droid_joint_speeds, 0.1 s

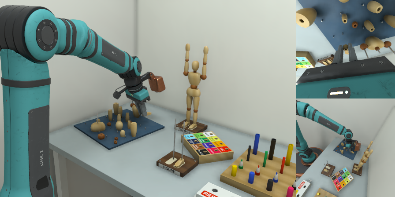R joints -18 2 113 -12 49 36, 689 170 73, 31 -6 -95, 19 98 0, 17. Camera -200 -627 577, 71 61 -34, 66 -75 2

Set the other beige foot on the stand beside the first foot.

[0.00, -0.22, 0.11, -0.17, 0.22, 0.72, 1.00]
